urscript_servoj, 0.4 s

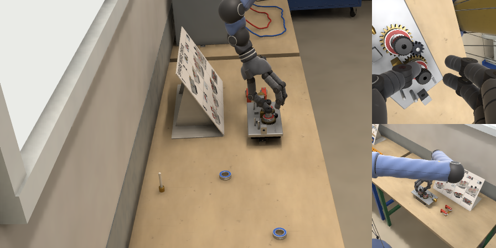R joints 80 56 -106 107 -70 17 -5, 553 -300 122, -39 29 -87, -71 51 49, 35, tips 0 -32 177, 15 26 178, -15 25 178. Torso joints 929. Base. Camera 829 1416 1124, 2 -85 -52, -100 3 -8
servoj([1.3978, 0.9719, -1.8553, 1.8605, -1.2215, 0.2890, -0.0845])
rq_move(197)
set_thumb([0.000, -0.032, 0.177])
set_index([0.015, 0.026, 0.178])
set_middle([-0.015, 0.025, 0.178])
set_torso([0.929])
set_base([0.000, 0.000, 0.0000])

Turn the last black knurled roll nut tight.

servoj([1.3799, 0.9868, -1.8486, 1.9241, -1.2088, 0.2586, -0.0410])
rq_move(211)
set_thumb([0.000, -0.024, 0.176])
set_index([0.015, 0.025, 0.178])
set_middle([-0.015, 0.025, 0.179])
set_base([0.000, 0.000, 0.0003])
